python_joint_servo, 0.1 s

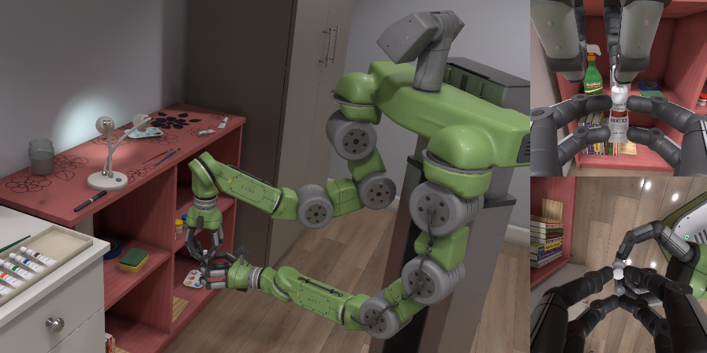R joints 15 -31 85 60 113 156 -51, 428 -292 680, -2 0 -100, -85 53 2, 8, tips 18 -12 146, 18 12 146, -18 6 145, -18 -6 145. L joints -65 -3 21 64 79 25 1, 422 -311 623, 72 -68 -11, -68 -73 0, 12, tips 18 14 130, 18 -14 130, -18 -16 130, -18 17 130. Torso joints 464. Camera 832 1010 1534, -36 -84 -41, -93 36 9
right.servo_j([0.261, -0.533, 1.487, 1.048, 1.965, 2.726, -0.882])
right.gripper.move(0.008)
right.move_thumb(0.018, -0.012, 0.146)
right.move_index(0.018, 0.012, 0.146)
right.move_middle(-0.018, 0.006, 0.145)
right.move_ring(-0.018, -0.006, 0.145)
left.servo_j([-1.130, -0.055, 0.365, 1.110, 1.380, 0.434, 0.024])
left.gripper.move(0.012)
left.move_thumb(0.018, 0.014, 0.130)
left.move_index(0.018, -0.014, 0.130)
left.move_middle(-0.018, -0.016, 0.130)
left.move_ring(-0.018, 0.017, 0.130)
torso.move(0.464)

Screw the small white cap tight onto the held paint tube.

right.servo_j([0.273, -0.498, 1.470, 1.031, 1.974, 2.718, -0.432])
right.gripper.move(0.000)
right.move_thumb(0.018, -0.002, 0.142)
right.move_index(0.018, -0.003, 0.140)
right.move_middle(-0.018, -0.006, 0.140)
right.move_ring(-0.018, 0.007, 0.139)
left.servo_j([-1.130, -0.054, 0.364, 1.111, 1.378, 0.434, 0.026])
left.gripper.move(0.000)
left.move_thumb(0.018, 0.012, 0.129)
left.move_index(0.018, -0.008, 0.128)
left.move_middle(-0.018, -0.008, 0.126)
left.move_ring(-0.018, 0.007, 0.125)
